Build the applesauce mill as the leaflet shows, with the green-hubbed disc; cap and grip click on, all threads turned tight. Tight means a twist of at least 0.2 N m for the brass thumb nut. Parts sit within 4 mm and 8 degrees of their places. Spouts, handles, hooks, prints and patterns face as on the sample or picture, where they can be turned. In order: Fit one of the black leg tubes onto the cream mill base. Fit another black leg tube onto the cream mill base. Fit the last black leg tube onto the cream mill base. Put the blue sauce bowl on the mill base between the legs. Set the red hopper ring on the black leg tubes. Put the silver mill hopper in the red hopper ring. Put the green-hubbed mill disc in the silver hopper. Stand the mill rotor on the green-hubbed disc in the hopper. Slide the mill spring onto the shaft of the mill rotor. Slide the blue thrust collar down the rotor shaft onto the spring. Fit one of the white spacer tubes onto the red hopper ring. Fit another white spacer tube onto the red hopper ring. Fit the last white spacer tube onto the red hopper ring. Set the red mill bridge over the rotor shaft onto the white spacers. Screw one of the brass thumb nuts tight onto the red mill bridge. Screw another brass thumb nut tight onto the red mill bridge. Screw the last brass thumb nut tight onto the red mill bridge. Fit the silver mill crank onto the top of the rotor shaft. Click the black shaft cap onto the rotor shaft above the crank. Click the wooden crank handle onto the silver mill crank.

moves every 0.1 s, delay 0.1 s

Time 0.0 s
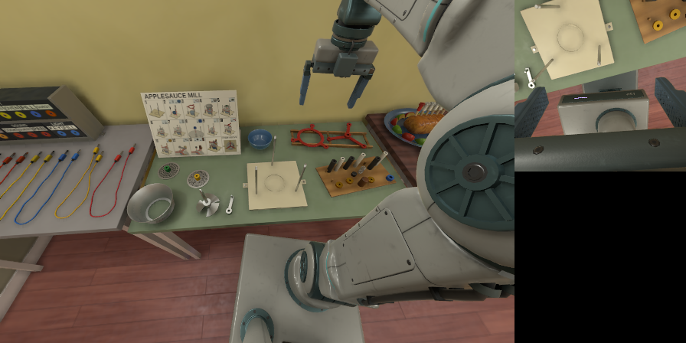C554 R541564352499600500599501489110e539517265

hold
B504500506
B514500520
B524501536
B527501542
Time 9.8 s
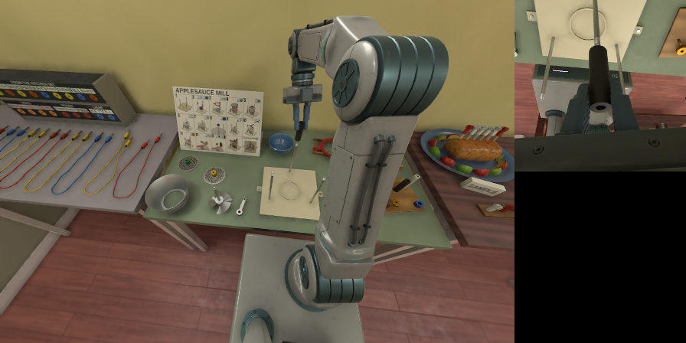C554 R535598367507588453599500516020e539528308

R500510500
R500509500
R500509500
R500509500
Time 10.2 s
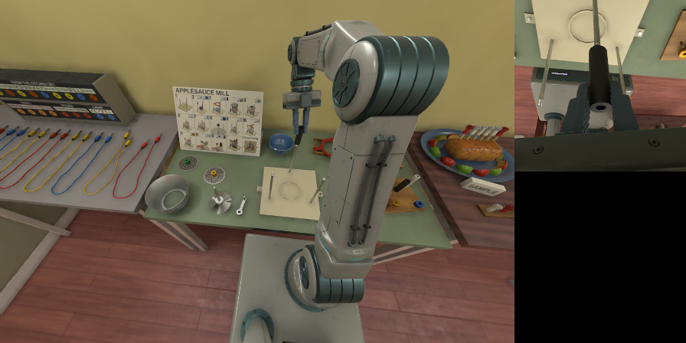C554 R535602366507588453599500516020e539528309

R500508500
R500506500
hold
hold
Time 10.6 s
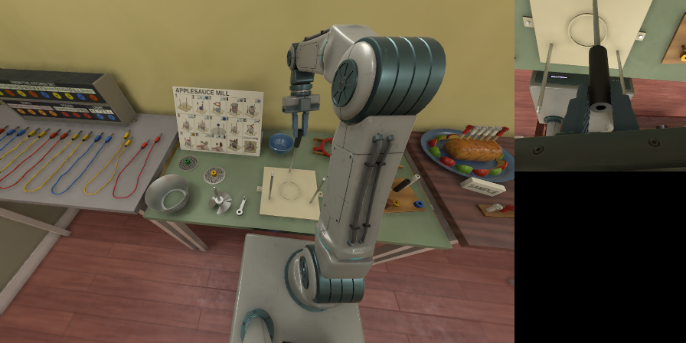C554 R535605366507588453599500516020e539529310

hold
R500504500
R500511500
R500522500
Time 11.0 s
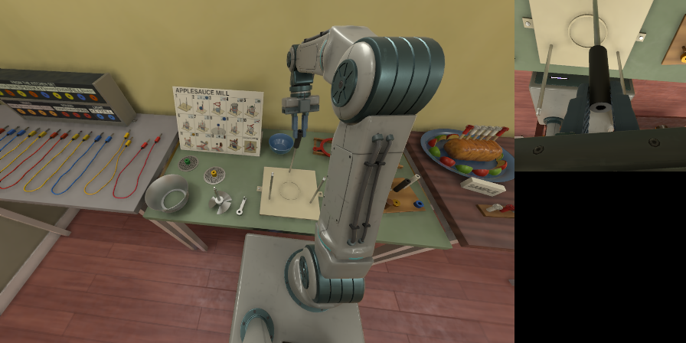C554 R535606366507588453599500516020e539529310

R500531500
R500539500
R500543501
R500544500
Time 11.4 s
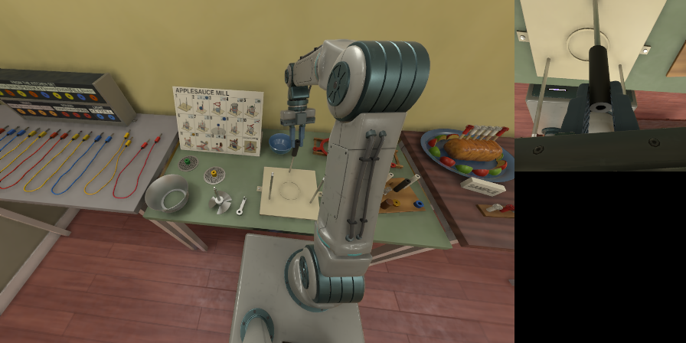C554 R535622366507588452599500516020e538532315

R500543500
R500543500
R500540500
R500533500
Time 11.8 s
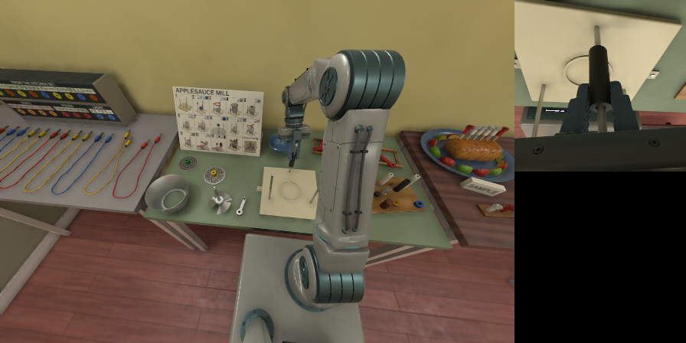C554 R535639366507588452599500516020e538537322

R500524500
R500515500
R500509500
hold
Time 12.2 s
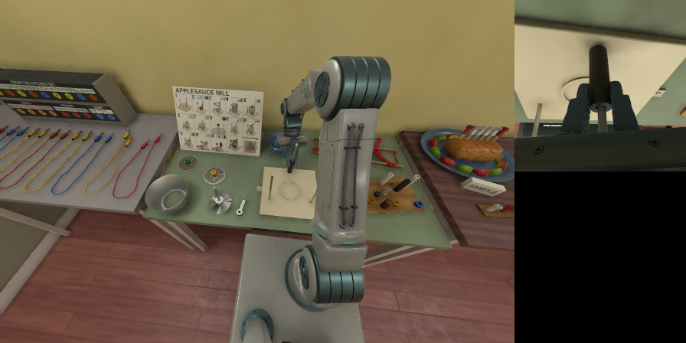C554 R535647366507588453599500516020e538540326

hold
hold
R501500500500499500516
hold
R500500500
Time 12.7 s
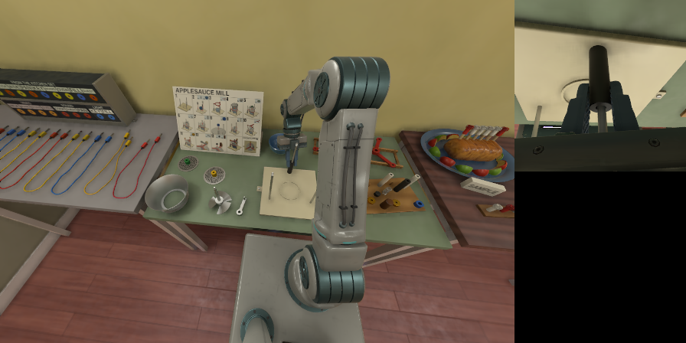C554 R535647366508588453599500516021e538540326

hold
R500497500
R500492500
R500482500
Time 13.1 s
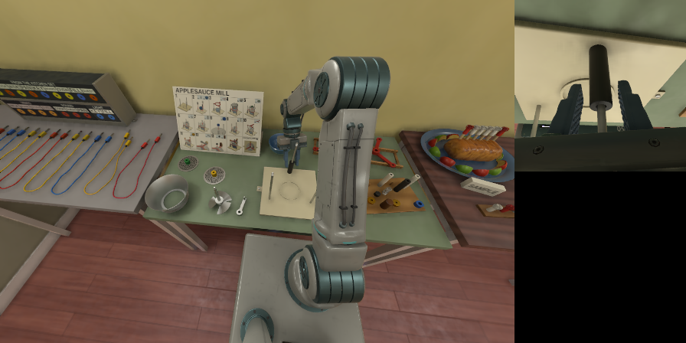C554 R535646366508588453599500517036e538540326

R500470500
R500458500
R500449499
R500443499
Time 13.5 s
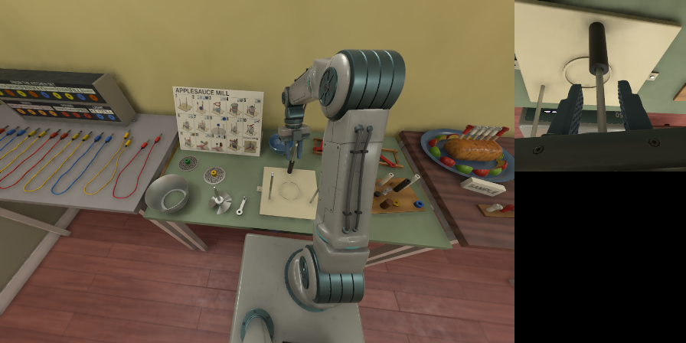C554 R535633366508588453599500517036e538535321

R501441500
R505447499499502500500
R512457497499505500500
R525474494500509500504
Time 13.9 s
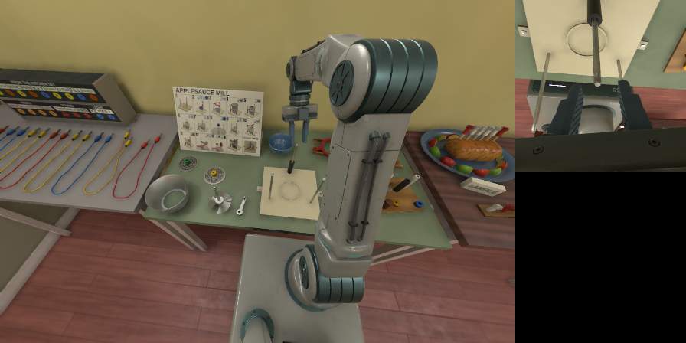C554 R536611366507588453599500515036e539530312

R538492492500513500500
R549506489499517500500
R553513489499518501500
R554515488500519500500
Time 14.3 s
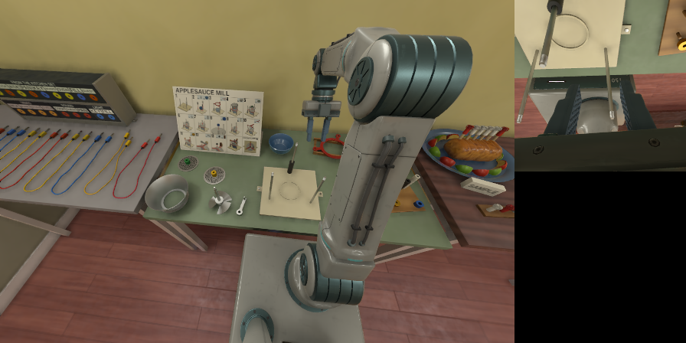C554 R552608363497588452600500495040e544528308

R554515488500519500500
R554515488500519500500
R554515489500519500500
R555515489500519500500
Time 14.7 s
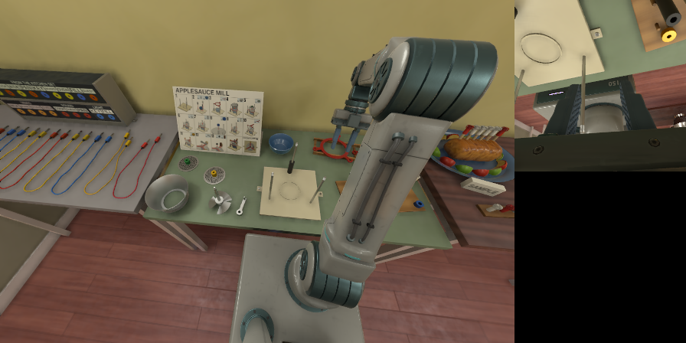C554 R574614358484587454595501469040e552529309

R555515489500519500500
R555515489500519500500
R554514490500519499500
R554515490500519499500
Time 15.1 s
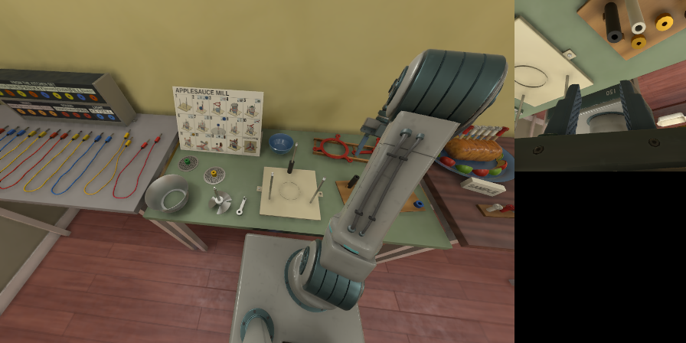C554 R599621353471587461581501441040e566535313

R554515490500518500500
R555515489500518500500
R555515489500519500500
R554515490500519500500
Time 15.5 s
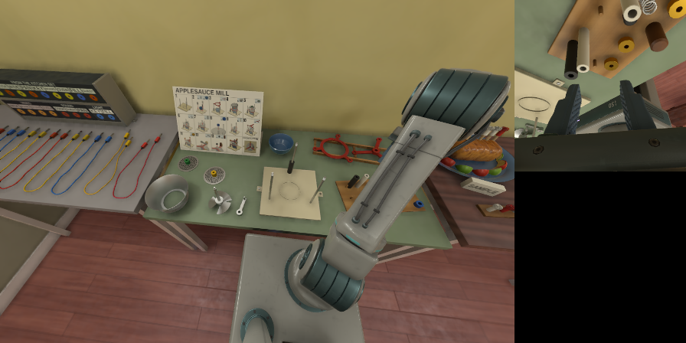C554 R619626350463587469565501424040e576541316

R554515490500519500500
R549516491500517499500
R540518492500514499500
R527518495500509500500
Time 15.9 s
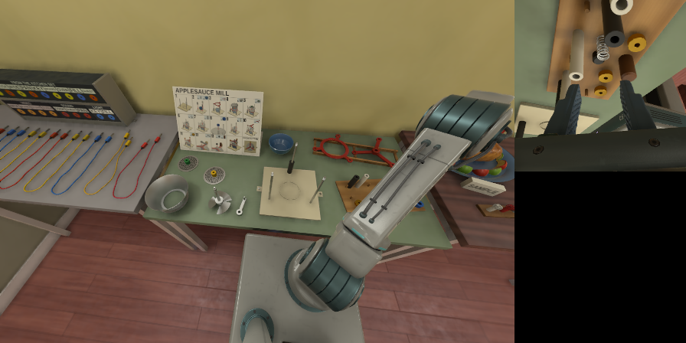C554 R640633346456587479544501410040e592552317

R513516498500505500500
R504511500
hold
hold
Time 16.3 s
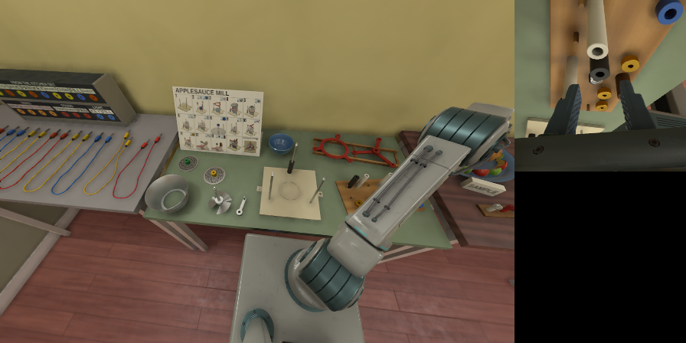C554 R645638345454587482538500407040e598559317

hold
hold
R499505499501500499500
R499511498
R499519499
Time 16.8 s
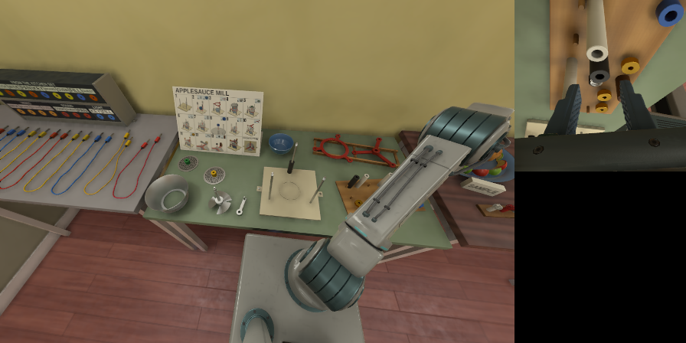C554 R645640345455588483538501407040e598558317

R500523500
R500519500
R500511500
R500505500
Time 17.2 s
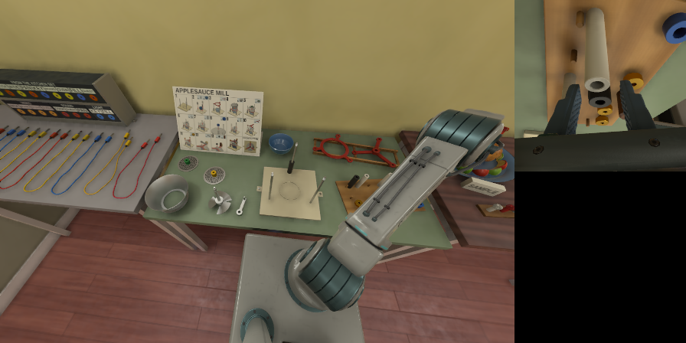C554 R645648345455588483538501407040e599561318

hold
hold
R500499500500500500470
hold
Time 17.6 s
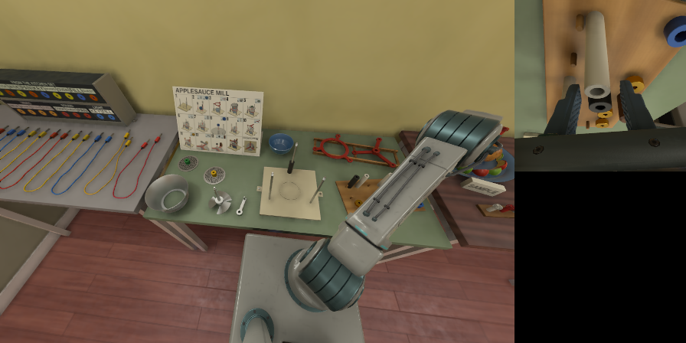C554 R645648345455588483538501407040e599561318

hold
hold
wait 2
R500495500
R500489500
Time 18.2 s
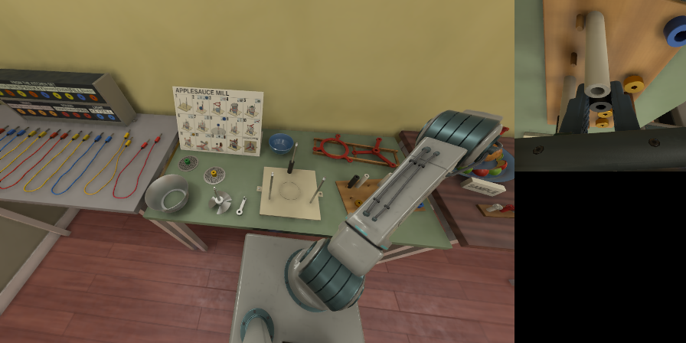C554 R645648345455588482538501407021e599561318

R499478500
R496468499
R489459499
R480454498
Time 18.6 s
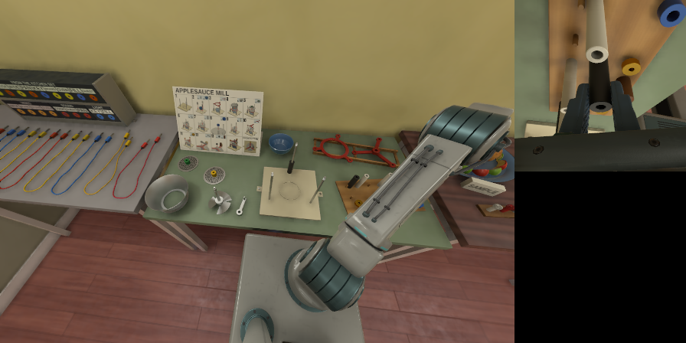C554 R643636345455588483538501407021e596555316

R469456498
R459462497
R452471497
R448479496
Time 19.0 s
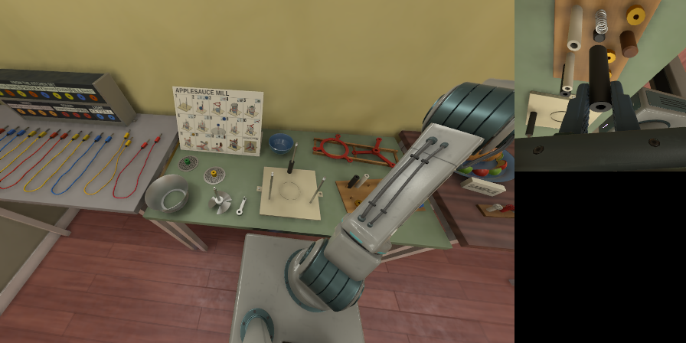C554 R631621344456588483538501407021e586544312

R446484496500499500500
R445485496
R445486496
R445486496
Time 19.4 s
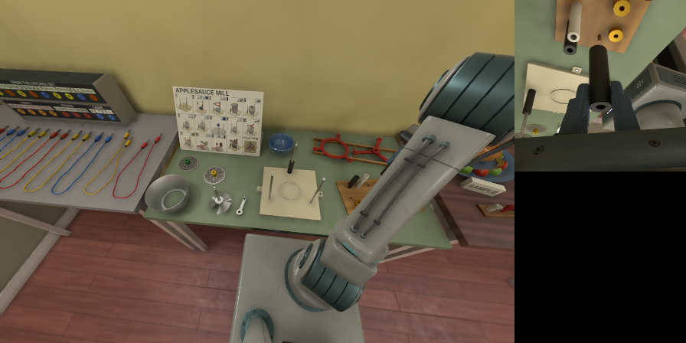C554 R606614342456588482539501408021e567529302

R446486496499499501500
R446486496
R445486497
R445486496
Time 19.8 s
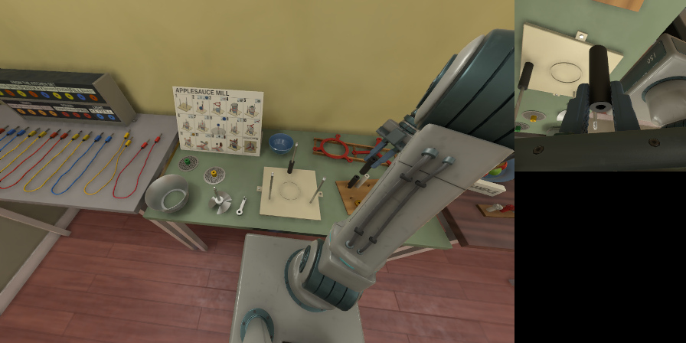C554 R586609340456588481540500408021e558523293

R445486496
R446486496500499500500
R445486496
R445486496
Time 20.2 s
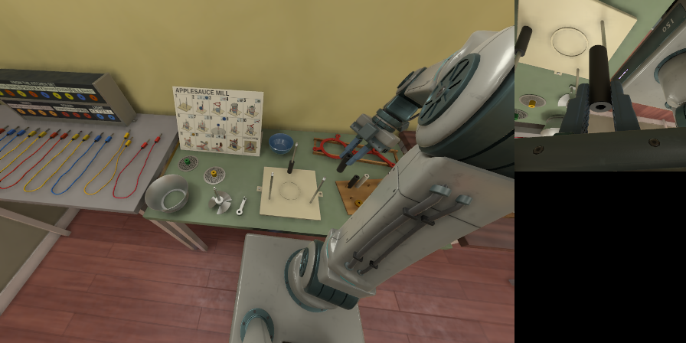C554 R561603338456588481540500409021e546518278

R445486496
R446486496
R446486496
R446486496
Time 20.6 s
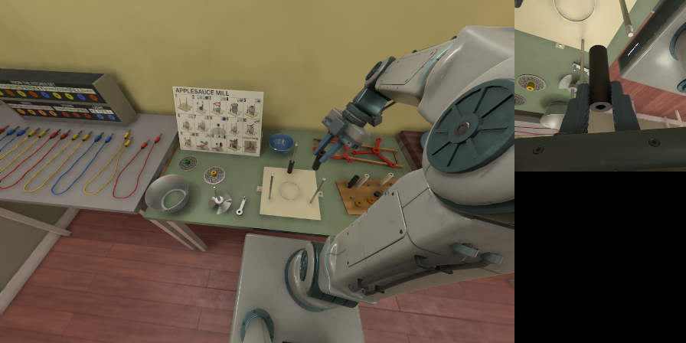C554 R541598337456588481540500409021e542517270

R447487497500499501500
R450489497
R459495497
R469501497
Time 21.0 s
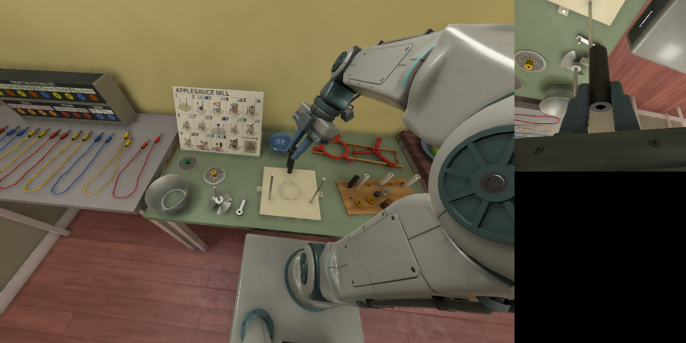C554 R520593335456588480541500409021e540517263

R483507499
R493509500
R499507501
hold
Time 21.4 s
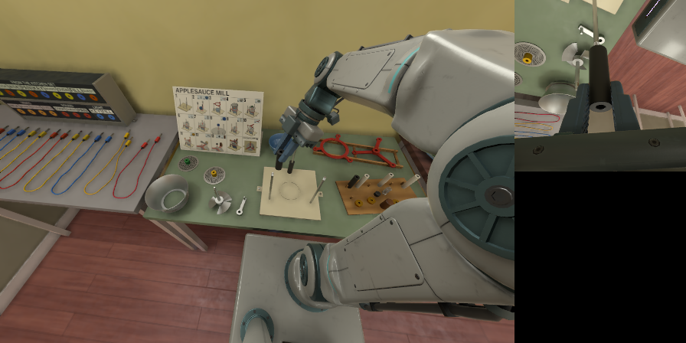C554 R513596334456587480541500409021e539517262

hold
hold
R496500499
R492501498
R490503497
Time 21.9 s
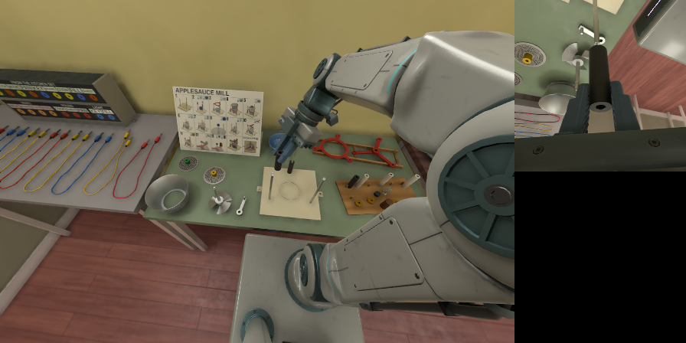C554 R512596334456587480541500409021e539517262

R491506497
R495508498
R498510499
R500510500
